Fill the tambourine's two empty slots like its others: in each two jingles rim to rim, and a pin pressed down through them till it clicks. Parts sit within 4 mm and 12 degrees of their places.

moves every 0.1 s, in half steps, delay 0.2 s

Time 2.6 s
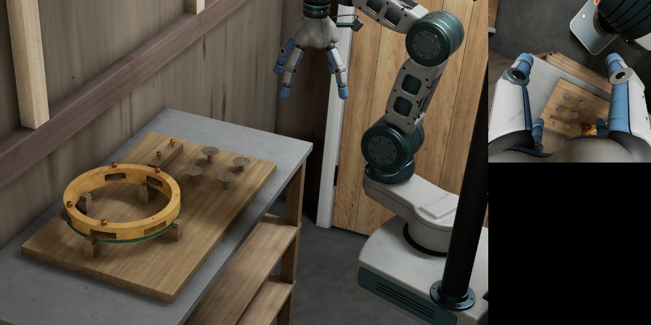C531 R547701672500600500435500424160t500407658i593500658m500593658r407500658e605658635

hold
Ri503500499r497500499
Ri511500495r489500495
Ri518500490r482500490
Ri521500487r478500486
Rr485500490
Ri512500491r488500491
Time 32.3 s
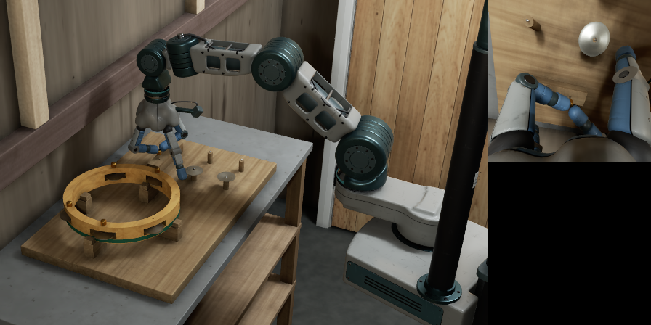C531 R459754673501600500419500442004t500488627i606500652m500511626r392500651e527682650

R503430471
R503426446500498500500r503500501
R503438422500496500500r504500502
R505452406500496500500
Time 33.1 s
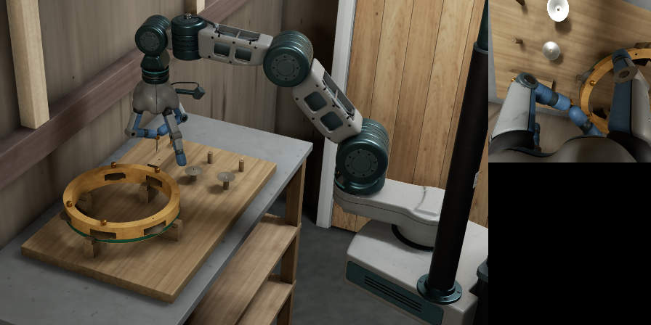C531 R461733646500600500421500439003t500488627i602500653m500511627r397500653e532672636

R508494392500496500500
R508498392500496500500
R508502392500496500500
R506508393500496500500
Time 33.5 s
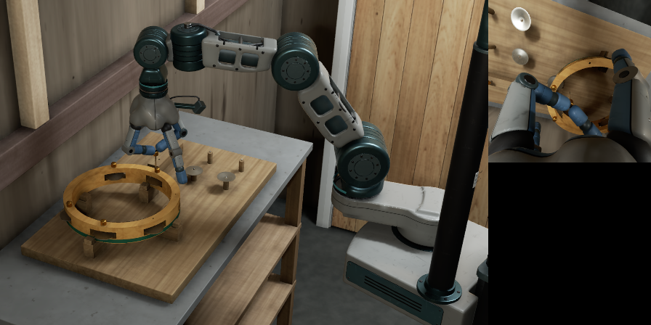C531 R462731623500600500422500437003t500488627i602500653m500511627r398500653e534670625

R507512395500496500500
R504518404
R505520421
R504520444497498499500
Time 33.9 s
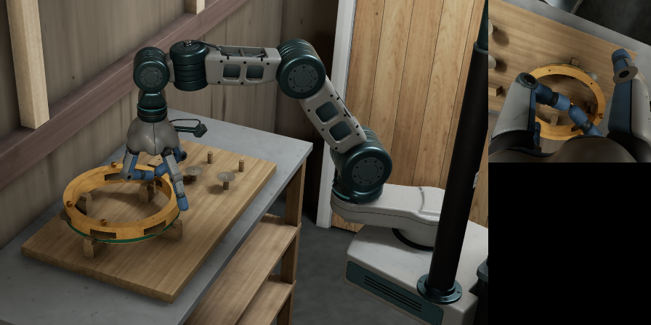C531 R463734601500600501424500435003t500488627i602500653m500511627r398500653e534669614

R502516464
R501510482
R501504493500500500500
hold
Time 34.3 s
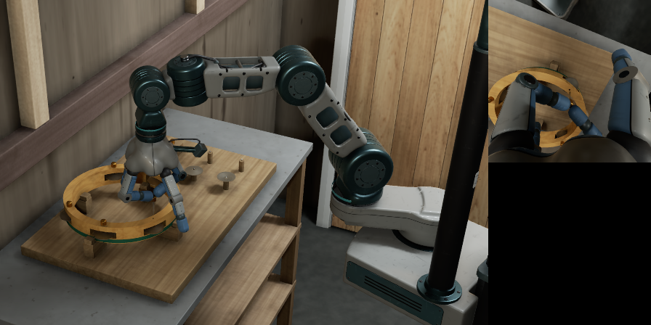C531 R464737592501600500424500435003t500488627i602500653m500511627r398500653e533670610

hold
hold
hold
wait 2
R499502503
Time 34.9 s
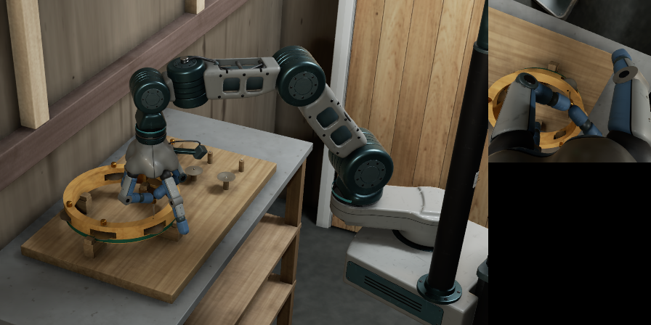C531 R464737592501600500424500435003t500488627i602500653m500511627r398500653e533670610

R498504505
R496504506
R498504505
R499504503
R500506500
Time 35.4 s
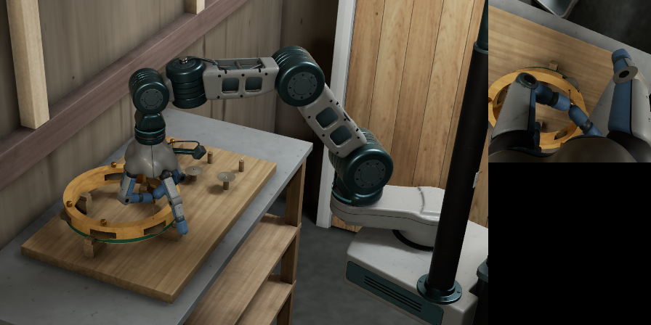C531 R463738593501600500424500435003t500488627i602500653m500511627r398500653e533670611

R500508500
R500510500
R501510502m500497498
R500510500
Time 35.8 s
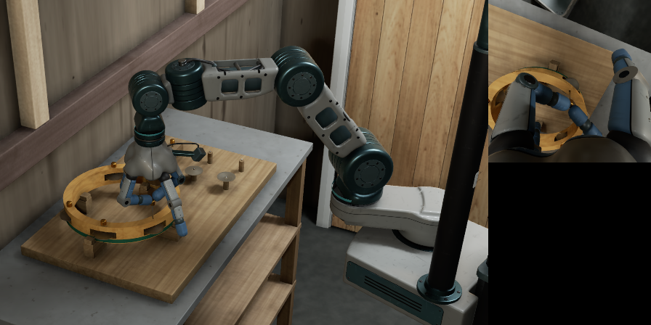C531 R463740593501600500424500435003t500488627i602500653m500511627r398500653e533671611

R500508500
hold
hold
hold
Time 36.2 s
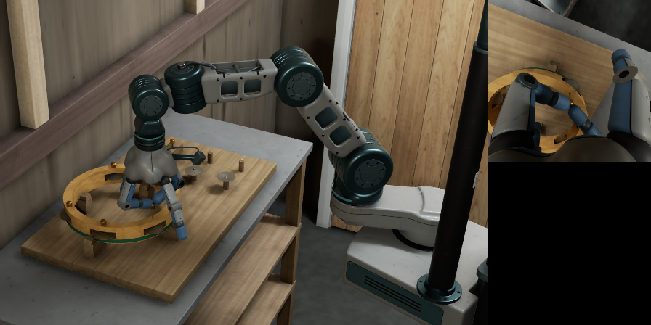C531 R463741593501600500424500435003t500488627i602500653m500511627r398500653e533671611

R500508500t500504497i503500499m500494494r497500499
R501514502t500507494m500489490
R501518502t500509492i499500500m500486486r501500500
R500520500r503500502
R500522500i497500501r504500502
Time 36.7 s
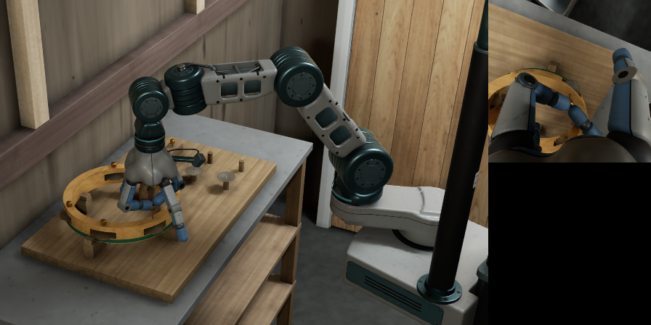C531 R463743593501600500424500435003t500488627i605500653m500511627r395500652e533671611

R500522500i496500502r504500502
R498526501i496500502
R499526503
R499522503
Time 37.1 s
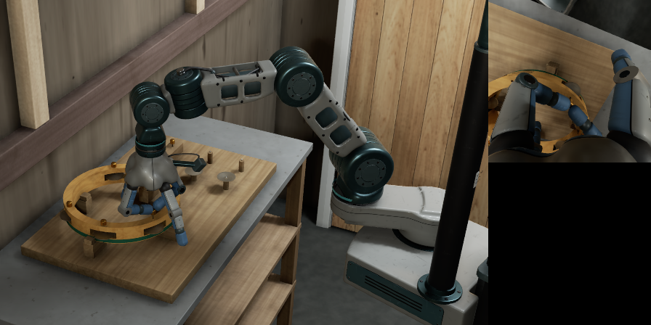C531 R463747593500600500424500435003t500488626i600500654m500511627r400500655e532671611

R499520503r502500501
R499520503
hold
hold
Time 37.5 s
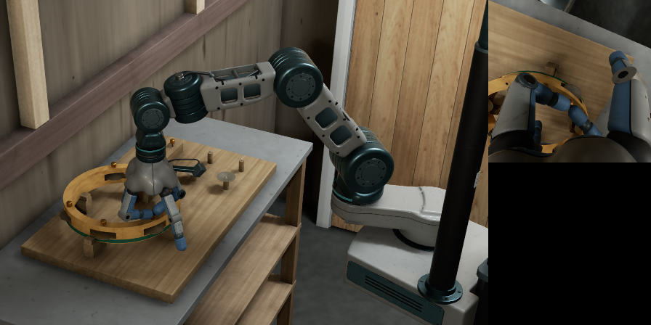C531 R463748593500600500424500435003t500488625i598500655m500511626r402500656e532671611

R500508500t500505497m500493494
R500498500t500500501m500500501r499500500
R500498500t500498500m500502500
Rt500495500m500505500
Rt500493500i507500496m500508500r493500496
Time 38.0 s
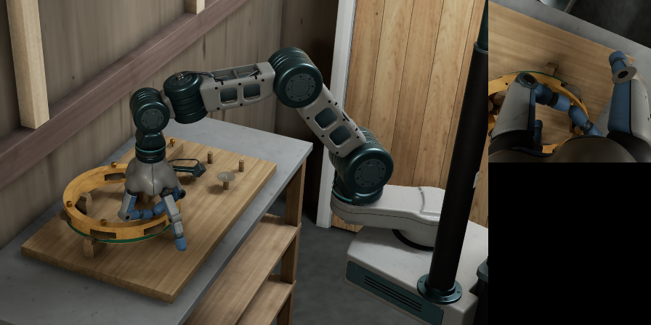C531 R463748593501600500424500435004t500488626i598500655m500511626r402500656e532671611

R500498500t500495501i516500491m500506501r484500490
Rt500497501i518500489m500504501r482500488
Rr486500490
R505492507t500499501i511500492m500501501r489500491
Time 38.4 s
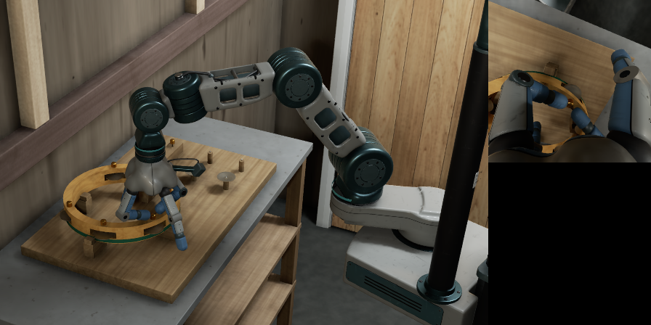C531 R463748593501600500424500435017t500482626i608500650m500518626r392500650e532671611

R513476520500498500500i509500493r492500494
R526462541500490500500t500488501m500512501
R541458559500476500500t500487501i503500497m500514500r497500497
R549460573500466500500m500511500
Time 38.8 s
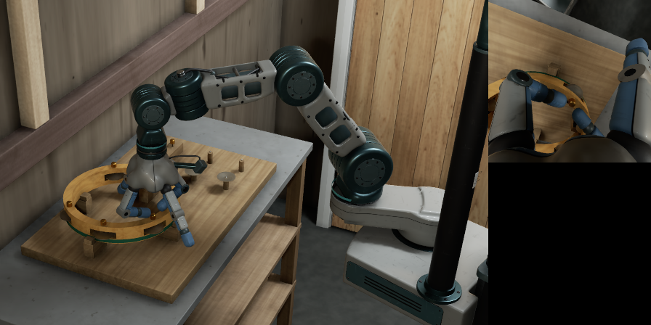C531 R465745596500600500425500434020t500480627i622500640m500519627r378500640e536669614

R554466579500462500500
R555476581500462500500m500502500e559472542
R557486582501462497500e557478541
R557494582501462497500
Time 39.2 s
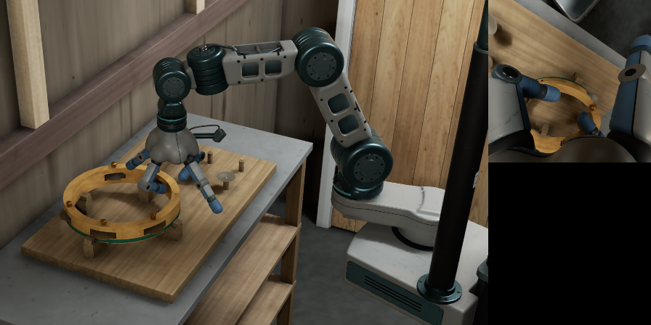C531 R476737611500600500444500417045t500468628i624500639m500532628r376500638e548662624

R556500585501464497500
R556508585500464500500
R555518581500462500500
R554530579502462499500
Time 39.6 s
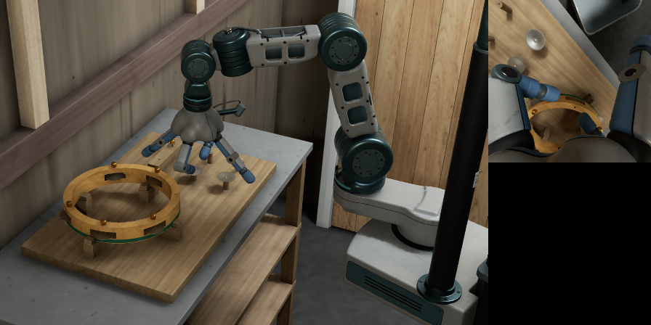C531 R488736629500600500468500405046t500468628i624500639m500533628r376500638e560659633

R550542574501462497500
R545550563499468498500
R536554554500476500500
R525550537502486499500
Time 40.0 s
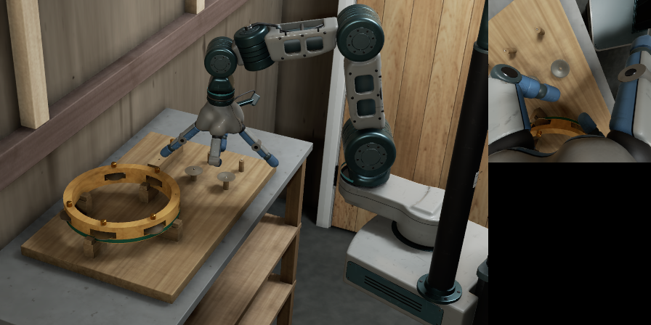C531 R499743645500600500496500400046t500468628i624500639m500533628r376500638e568658641

R513538520
R507522510
hold
hold
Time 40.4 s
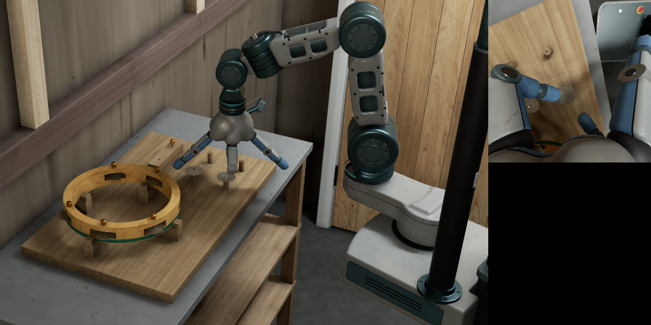C531 R503753652501600500505500400046t500468628i624500639m500533628r376500638e568658644

hold
hold
hold
hold
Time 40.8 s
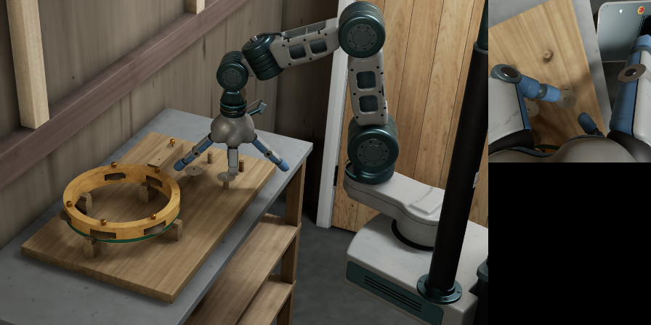C531 R504753652501600501504501400046t500468628i624500639m500533628r376500638e569658644

hold
R499512498t500501499m500499499
R499524498i498500502m500498499r502500502
R497528499i500500499m500499500r501500500
R500524500t500501499i499500501m500498499r502500502
R500518500i498500502r503500502
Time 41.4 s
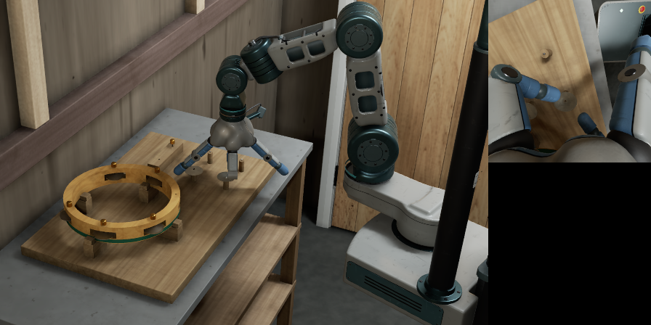C531 R503757652501600501504500400044t500468628i623500639m500531627r377500639e566659644

R500514500t500503499i501500499m500497500r499500499
R500508500t500501499i500500499m500499500r500500499
Rt500501499i499500501m500499500r503500502
Rt500501499i501500499r499500499
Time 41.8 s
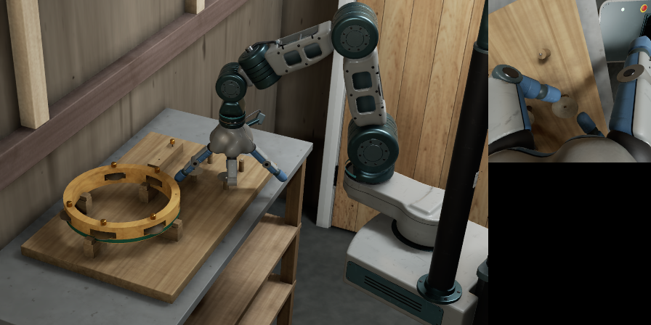C531 R504760652501600501504500400040t500470628i623500639m500529627r378500640e565659644

Ri498500502m500499500r501500501
Rt500510500i502500498m500490501r497500497
Rt500512500m500489501
Rt500512500m500488501
Rt500501499m500499499
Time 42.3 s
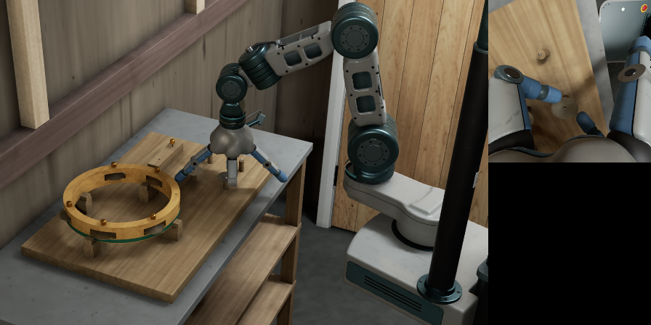C531 R504760652501600501504500400030t500475628i623500639m500525627r378500639e565659644

Rt500502498i496500503m500497497r501500501
Rt500503498i494500505m500496497r502500502
Rt500503499i494500505r503500503
hold
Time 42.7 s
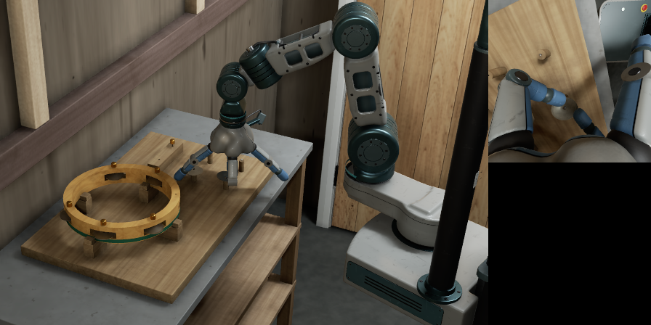C531 R504760652500600501504500400024t500479628i621500641m500522628r377500639e565659644

Ri496500503r502500502
Ri496500503r503500503
R499500498
R499488498i498500502r504500504
R498472496r505500504
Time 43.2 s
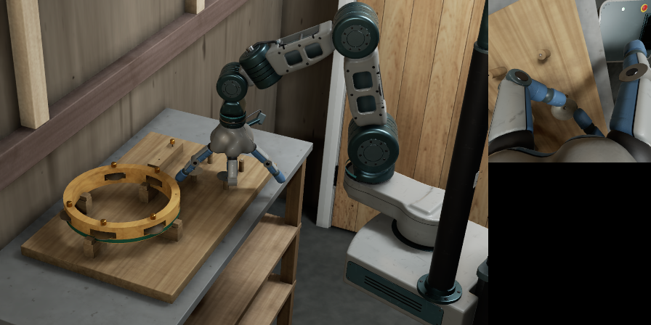C531 R504760652500600501504500400023t500479628i616500645m500522629r381500642e565659644

R495450489
R490436476m500496497r501500500
R479434450r501500500
R470444426
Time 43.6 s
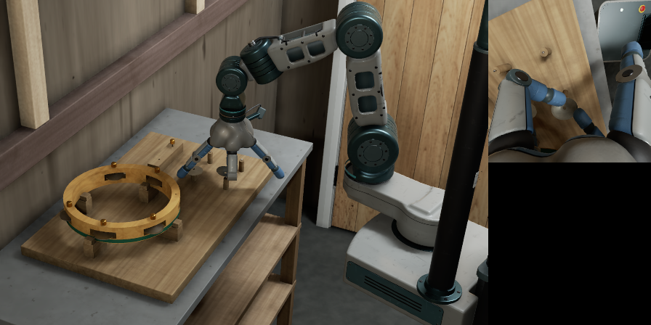C531 R503752650500600501504501400023t500479628i614500646m500522629r386500646e569658643

R464466411
R459488406
R458514409
R459534415
